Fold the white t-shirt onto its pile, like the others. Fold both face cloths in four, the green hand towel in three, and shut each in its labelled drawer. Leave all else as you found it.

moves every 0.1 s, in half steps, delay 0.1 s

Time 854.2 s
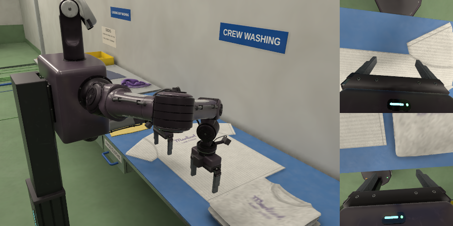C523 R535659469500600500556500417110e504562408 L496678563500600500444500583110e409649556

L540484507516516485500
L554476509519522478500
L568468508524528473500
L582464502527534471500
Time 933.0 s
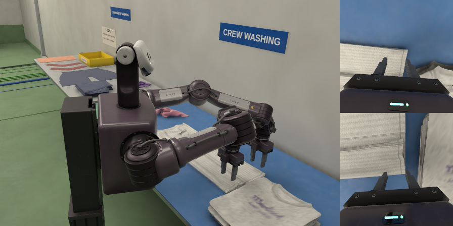C523 R568684516500600500555500416050e553591447 L608684542500600500555500416050e532596542

hold
hold
hold
L494496499
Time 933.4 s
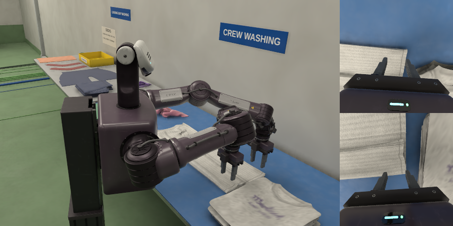C523 R569683516500600500555500416050e553591447 L608684542500600500555500416050e532596542

R497498496
R497498494
hold
hold
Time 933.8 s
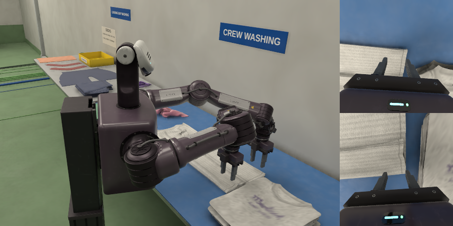C523 R568683516500600500555500416050e553591447 L608683542500600500555500416050e532596542

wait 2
Le501498496
Le499490494
R498504498 L493504497
R497514496 L495512497
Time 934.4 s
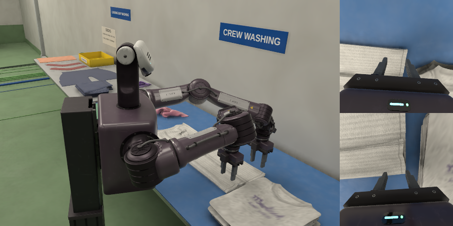C523 R568683516500600500555500416050e553591447 L608684542500600500555500416050e532594542

R499524496 L495524495
R499534496 L495534495
R497538496 L495538493502500500500
R497538496500500498500 L495536493
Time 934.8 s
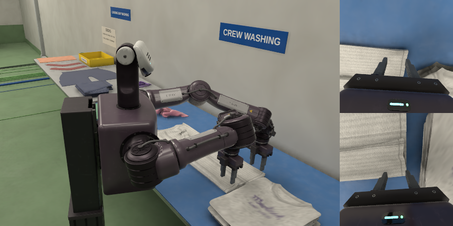C523 R568689516500600500555500416050e553594447 L608689542500600500555500416050e532597542

R498530498 L495528495
R495520497 L495518497
R497512496 L496508499
L496502499
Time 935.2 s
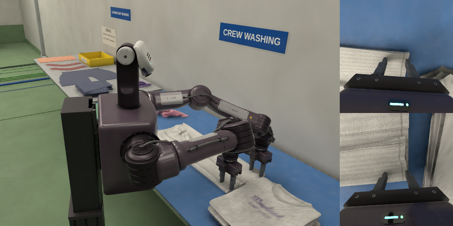C523 R568696516500600500555500416050e554599448 L608696541500600500555500416050e533602541

hold
hold
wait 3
L497496496
hold
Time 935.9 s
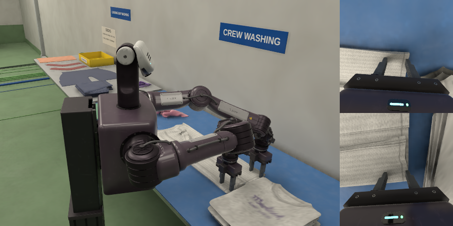C523 R568697516500600500555500416050e554599448 L608696541500600500555500416050e533602540

L495498497
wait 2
R498500498
R498502498 L496502499
R498504498 L496506499
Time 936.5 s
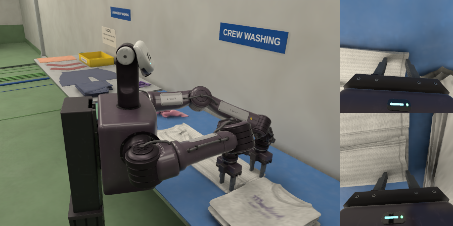C523 R568697516500600500555500416050e554599448 L608696541500600500555500416050e533602540

R498506498 L495506497
R498506498 L493504497
R498506498 L494504499
hold
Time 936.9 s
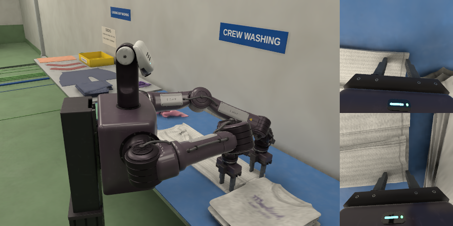C523 R568697516501600500555499416050e554599449 L608697540500600501555500416050e533603540

L496504499
L496506499
hold
L493508497
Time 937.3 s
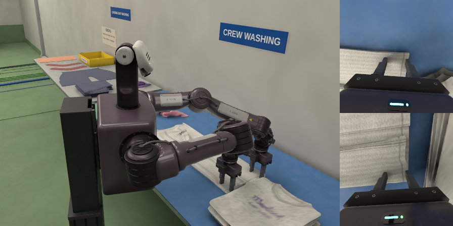C523 R568697516501600500555499416050e554600449 L609697541501600500555500416050e533604539

R498504498
hold
L493508497
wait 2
R500504498500500500490 L493508497500500502490
R500504498500500500490 L493508497500500502490
R498504498500500500490 L493508497500500502490
L493510495500500500490
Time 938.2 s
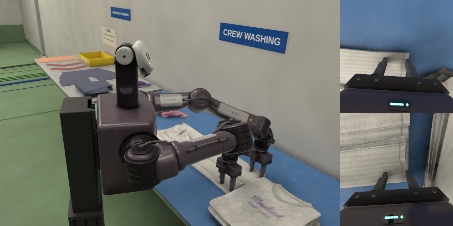C523 R568697515501600500555499416050e554600448 L609697541501600500555500417047e533604539

R496502501500500502490 L493510495500502500490
R498504498500500502490 L493510497500502502490
R498504498500500500490 L493508497500500502490
R498506500502500500490 L491508495500500502490
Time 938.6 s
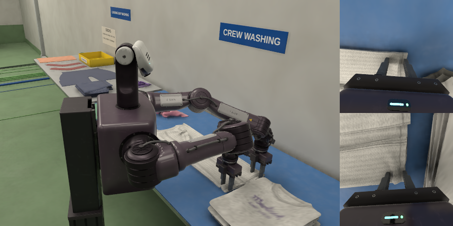C523 R568697515500600500554500416031e554600448 L609697541501600500555500416037e533604539

R496506501500500500490 L491508495500500502490
R498504498500500500490 L493508497500500500490
L493508497500500500490
R498506498 L493508497500500502490
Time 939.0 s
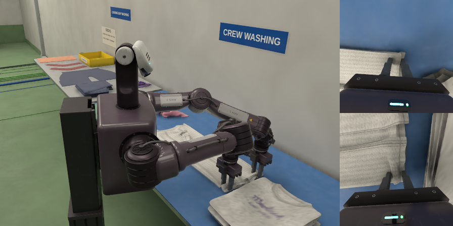C523 R568697516501600500554499416023e554600448 L609697541501600500555500416021e533604540

R498506498500500500490 L493508497500500502490
R496506499500500500490 L493508497500500502490
R496506499500498500490
L493508497500502500494
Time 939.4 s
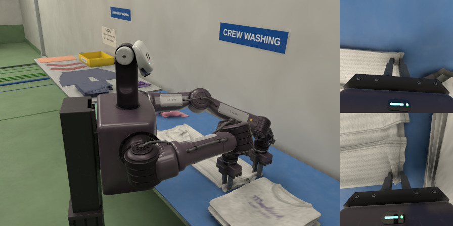C523 R568697515501600500554499416018e554600448 L609697541500600500555500417012e533604539

R496506501500500502493 L493508495500502500494
R498506498500500502494 L491508497
hold
hold
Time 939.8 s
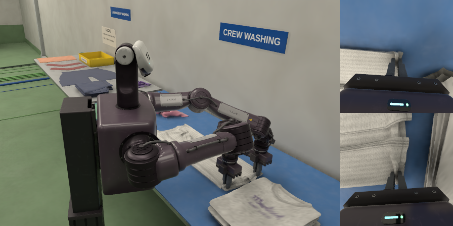C523 R568697516500600500555500416008e554600448 L609697541501600500555500416007e533604540

hold
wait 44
R497502496506500501500 L492502499498500502500
R496494499513500504500 L490494502498500500500
R496484499521502504500 L490482502496500499500e497498515
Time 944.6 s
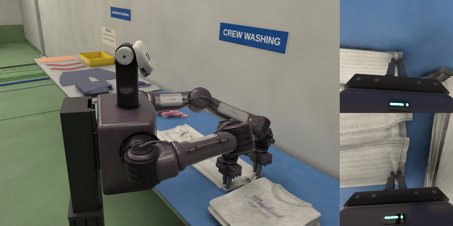C523 R568697516500600504555503416008e555600444 L608697541501600500555499416007e533602541

R494472501525500506500 L491468504496500499500e496496513
R492466501527500505500 L491462504496500499500e499492514
R494462503525500504500 L490460502495500497500e493492516
R496460503519500503500 L491458504e496490513
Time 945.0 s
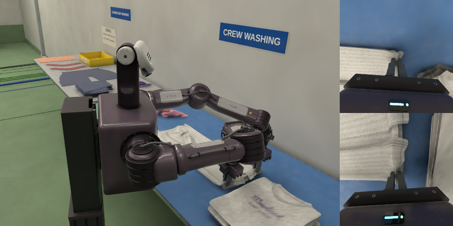C523 R567692516497598520554518418008e559599433 L608692541502600497554496416007e532600545

R496458501513500504500 L491458506500500498500e496484511
R496456501509500505500 L492456503500500498500
R496454501509500503500 L492454503500500498500
R496452501509500503500 L494450503499500496500
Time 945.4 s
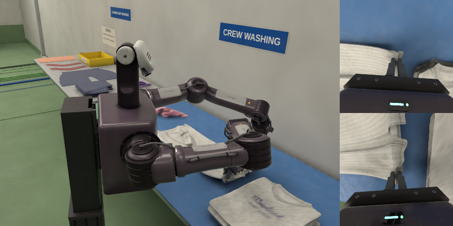C523 R567683517494595531554529421008e560597424 L607682543504600495555494416007e530595550

R494448501509500503500 L492448503
R494446501509500503500 L494446503500500498500
R496444501511500502500e497480480 L496446503502500498500
R496440503511500502500 L494444501502500498500
